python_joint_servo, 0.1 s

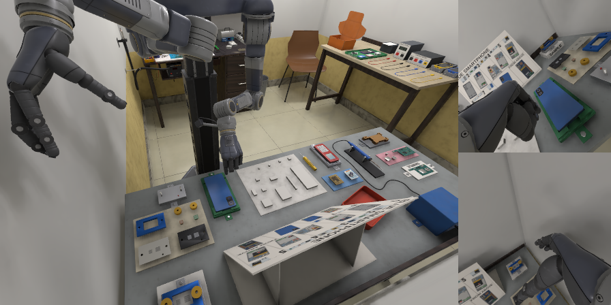R joints -20 102 63 78 -66 -90 13, 613 -332 471, 38 43 -82, 58 -80 -15, 96, tips 15 -12 123, 21 106 124, 4 106 125, -13 107 122, -28 104 102. L joints -20 6 -27 100 -27 -65 40, 440 -43 71, 21 -5 -98, -96 18 -22, 0, tips 21 -44 80, 18 -47 124, 6 -44 74, -10 -40 66, -22 -39 60. Torso joints 631. Base. Camera 933 -218 654, -69 25 -68, 34 94 1
right.servo_j([-0.345, 1.786, 1.092, 1.355, -1.150, -1.564, 0.232])
right.gripper.move(0.096)
right.move_thumb(0.015, -0.012, 0.123)
right.move_index(0.021, 0.106, 0.124)
right.move_middle(0.004, 0.106, 0.125)
right.move_ring(-0.013, 0.107, 0.122)
right.move_little(-0.028, 0.104, 0.102)
left.servo_j([-0.350, 0.110, -0.474, 1.737, -0.477, -1.136, 0.702])
left.gripper.move(0.000)
left.move_thumb(0.021, -0.044, 0.080)
left.move_index(0.018, -0.047, 0.124)
left.move_middle(0.006, -0.044, 0.074)
left.move_ring(-0.010, -0.040, 0.066)
left.move_little(-0.022, -0.039, 0.060)
torso.move(0.631)
base.move(0.000, 0.000, 0.000)

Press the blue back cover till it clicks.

left.servo_j([-0.317, 0.206, -0.450, 1.707, -0.254, -1.199, 0.494])
left.move_thumb(0.022, -0.044, 0.081)
left.move_index(0.018, -0.047, 0.125)
left.move_ring(-0.010, -0.040, 0.067)
left.move_little(-0.022, -0.038, 0.060)
